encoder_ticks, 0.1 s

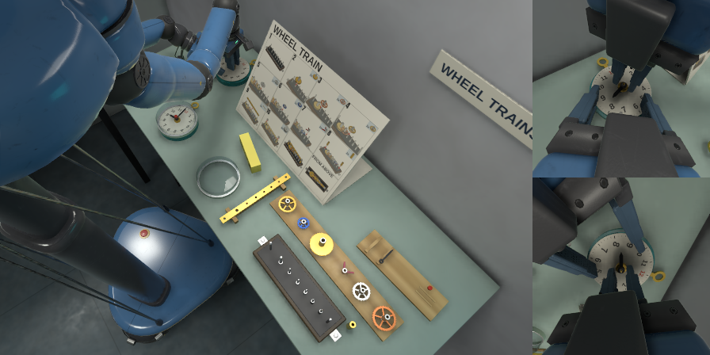R joints -10 35 57 0 -92 -69, 630 -121 49, 1 0 -100, 98 -19 1, 20. L joints -13 36 36 62 -62 -95, 628 -84 42, 14 -83 -54, -99 -17 0, 76. Torso joints 758. Base. Camera -202 -582 955, 44 18 -88, 36 -93 -1
1938,2446,2700,2049,1003,1259,20,1905,2453,2455,2753,1346,969,76,758,0,0,2048

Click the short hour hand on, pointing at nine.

1939,2456,2672,2048,1014,1258,0,1903,2460,2431,2748,1356,958,76,757,0,0,2048
